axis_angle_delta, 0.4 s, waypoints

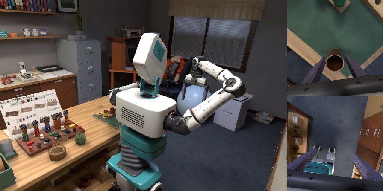R 340 -150 406, 0 0 -100, 0 -100 0, 128. L 535 481 60, 0 0 -100, 62 78 0, 69. Base. Camera -739 -625 884, 72 59 -37, 65 -76 5

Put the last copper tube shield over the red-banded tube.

left position: 0.0 0.0 0.0; gripper: 5.7
base: 0.0 0.0 0.0
